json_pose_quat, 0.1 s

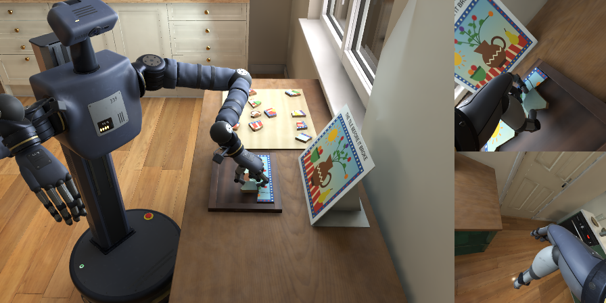R 420 -321 313, 0 0 -100, 100 0 0, 96, tips 15 -12 123, 21 106 124, 4 106 125, -13 107 122, -28 104 102. L 529 227 30, 0 1 -100, -91 -41 -1, 24, tips 16 -20 107, 16 -73 108, 6 -45 63, -10 -42 56, -22 -42 51. Base. Camera 1071 -532 891, -51 60 -61, 77 64 -1
{"right": {"position": [0.420, -0.321, 0.313], "rotation": [0.000, -0.707, -0.707, 0.000], "gripper": 0.096, "thumb": [0.015, -0.012, 0.123], "index": [0.021, 0.106, 0.124], "middle": [0.004, 0.106, 0.125], "ring": [-0.013, 0.107, 0.122], "little": [-0.028, 0.104, 0.102]}, "left": {"position": [0.529, 0.227, 0.030], "rotation": [0.004, -0.840, 0.543, 0.001], "gripper": 0.024, "thumb": [0.016, -0.020, 0.107], "index": [0.016, -0.073, 0.108], "middle": [0.006, -0.045, 0.063], "ring": [-0.010, -0.042, 0.056], "little": [-0.022, -0.042, 0.051]}, "base": [0.000, 0.000, 0.000]}

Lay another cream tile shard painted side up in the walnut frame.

{"right": {"position": [0.420, -0.320, 0.313]}, "left": {"position": [0.530, 0.229, 0.025], "gripper": 0.009, "thumb": [0.016, -0.026, 0.105], "index": [0.018, -0.067, 0.105], "middle": [0.006, -0.045, 0.064], "ring": [-0.010, -0.042, 0.057], "little": [-0.021, -0.042, 0.050]}}
